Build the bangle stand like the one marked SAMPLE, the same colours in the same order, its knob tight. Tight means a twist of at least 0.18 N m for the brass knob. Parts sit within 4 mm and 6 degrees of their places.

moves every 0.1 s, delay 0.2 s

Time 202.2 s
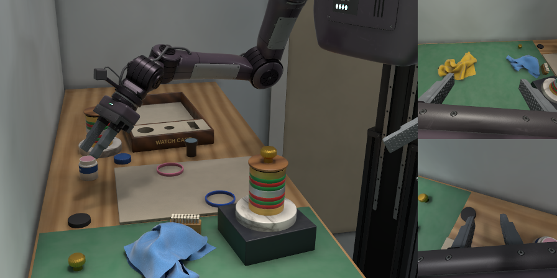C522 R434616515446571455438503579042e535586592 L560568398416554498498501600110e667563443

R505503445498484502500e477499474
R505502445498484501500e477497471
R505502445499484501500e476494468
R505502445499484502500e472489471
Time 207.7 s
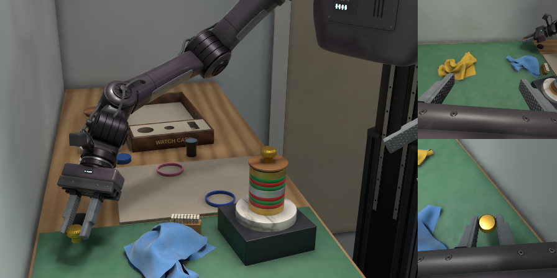C522 R439627457478566428404500529029e500571565 L560568398416554498498501600110e668564443

R494484553500517500500
R494488555500517500500
R494489555499517500500
R494488555499516500500e516493538
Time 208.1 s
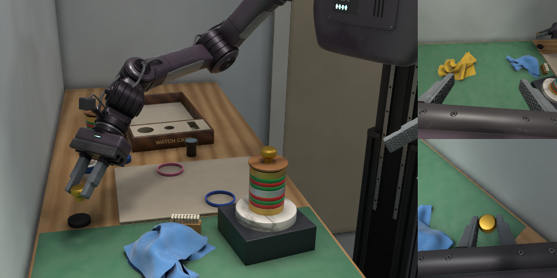C522 R436619479461566436414500551029e505573585 L560568398416554498498501600110e668564443

R494488555500516500500e516491535
R495488555500517500500e515488534
R495488555500517500500e514486532
R495488556500516500500e515484530
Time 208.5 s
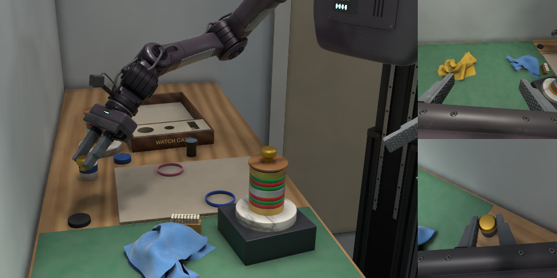C522 R433614503447566447430500571029e512569603 L560568398416554498498501600110e667563443

R495488556500516500500e516484528
R495489556501517500500e516485524
R495489557501517500500e518487521
R495489557500517500500e521490518
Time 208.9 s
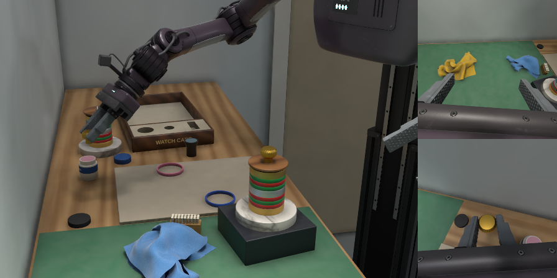C522 R431608527435566462450501586029e519562618 L560568398416554498498501600110e667564443

R496490557500517500500e523494514
R496492558500517500500e524497511
R496494559500517500500e524500508
R496497558501517500500e523502505
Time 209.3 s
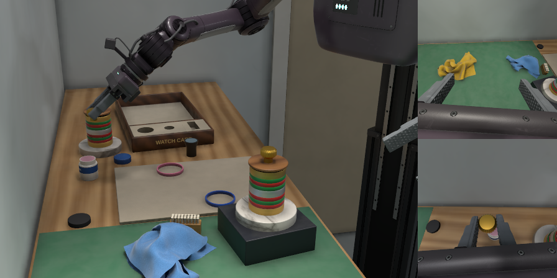C522 R429603552428566479473501596029e528557627 L560567398416554498498501600110e667563443

R497500554501516500500
R498501541500512500500
R500501527500508500500
R500501514
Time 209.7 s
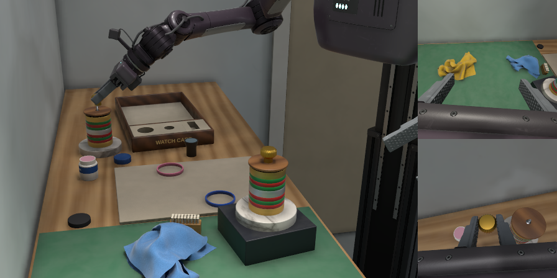C522 R427603575425566497496500600029e539557629 L560567398416554498498501600110e667563443

hold
R501499500500501500500
hold
hold
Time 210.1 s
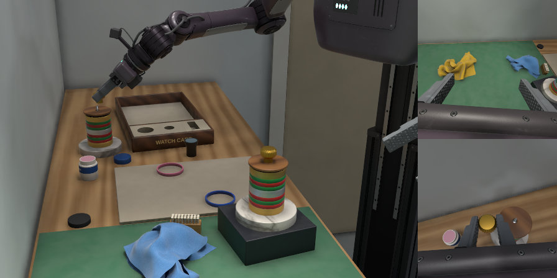C522 R426603581425566501502500600029e541557630 L560568398416554498498501600110e667563443

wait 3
R501499500
hold
hold
R499501506
R497503513
R496505517
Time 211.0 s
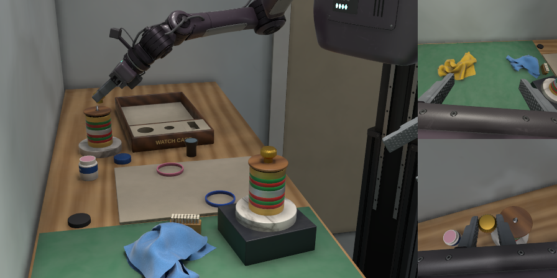C522 R426603580425566501502500600029e541557630 L560568398416554498498501600110e667563443

R495506519
R494505520
R494505520
R495506518
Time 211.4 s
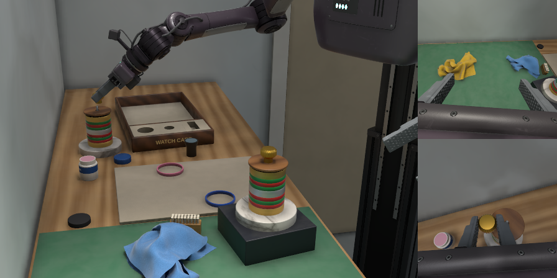C522 R424605587425566501502500600029e542557630 L560568398416554498498501600110e667563443

R496506515
R498506510
R500507504
R501507500
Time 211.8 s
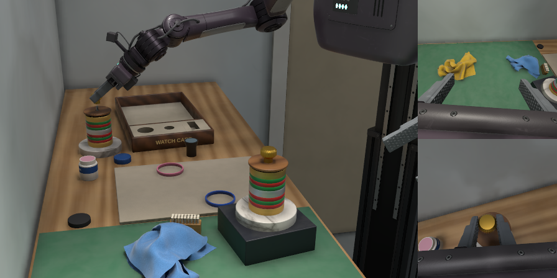C522 R421608595425566501502500600029e542556631 L560568398416554498498501600110e667563443

R501506500
R501505500
R501504500
hold
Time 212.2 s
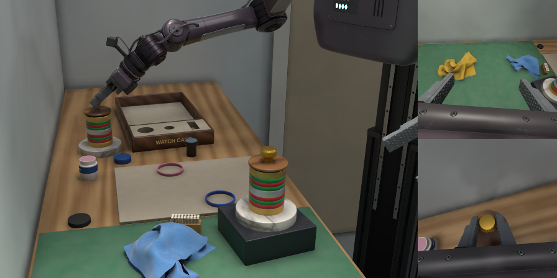C522 R421612596425566502502500600029e542556631 L560568398416554498498501600110e667563443

R501501500
hold
hold
R501499500
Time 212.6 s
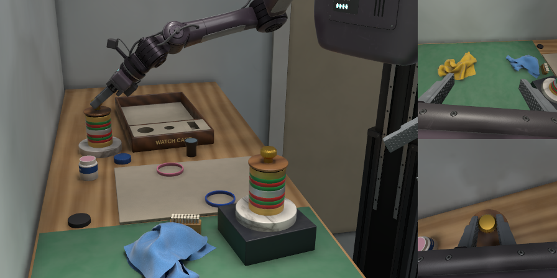C522 R421613596425566502502500600029e542556631 L560568398416554498498501600110e667563443

hold
hold
hold
R500500500500500500514
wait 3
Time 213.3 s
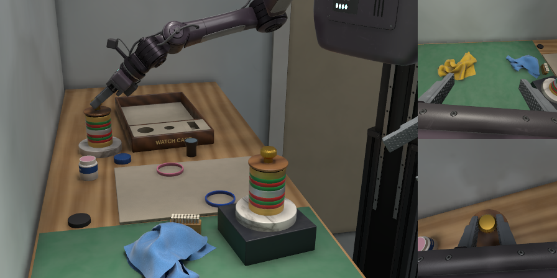C522 R421613596425566502502500600029e542556631 L560567398416554498498501600110e667563443

hold
R501499501
R501499501500500499500
R502500500500500497500
